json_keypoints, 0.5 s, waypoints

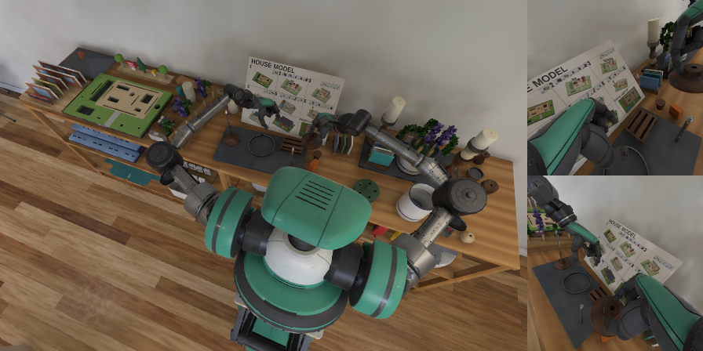R 500 78 1019, -17 31 -93, 86 50 1, 17, tips 16 25 124, 15 68 125, 7 45 63, -10 42 56, -22 42 51. L 551 262 962, -15 -33 -93, -91 42 -1, 29, tips 15 -16 124, 15 -77 126, 6 -44 74, -10 -41 66, -21 -39 60. Base. Camera -134 7 1815, 45 20 -87, 37 -93 -2
{"right": {"points": [521.0, 40.4, 1130.9, 484.1, 68.3, 1018.7, 516.3, 87.0, 1018.9], "thumb": [15.8, 24.6, 124.2], "index": [15.4, 68.3, 125.3], "middle": [6.5, 45.3, 62.6], "ring": [-10.5, 42.5, 56.1], "little": [-22.2, 42.3, 50.9]}, "left": {"points": [568.7, 301.5, 1074.6, 529.0, 272.8, 962.3, 573.6, 252.0, 962.6], "thumb": [15.4, -16.2, 124.0], "index": [15.1, -76.9, 125.7], "middle": [6.5, -44.0, 74.3], "ring": [-10.0, -40.5, 66.1], "little": [-21.1, -39.0, 59.6]}, "base": [0.0, 0.0, 0.000]}

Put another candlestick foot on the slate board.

{"right": {"points": [521.3, 46.6, 1120.1, 491.4, 78.9, 1007.9, 510.6, 90.0, 1008.2], "thumb": [17.1, 41.7, 119.5], "index": [17.0, 51.7, 121.1], "middle": [6.5, 44.9, 62.8], "ring": [-10.7, 42.7, 55.9], "little": [-21.7, 41.9, 51.1]}, "left": {"points": [568.6, 300.8, 1075.0, 528.9, 272.1, 962.7, 573.5, 251.3, 963.1], "thumb": [15.7, -16.6, 124.0], "index": [15.5, -76.2, 125.7], "middle": [6.5, -44.0, 74.4], "ring": [-10.0, -40.5, 65.6], "little": [-21.2, -39.1, 59.5]}}
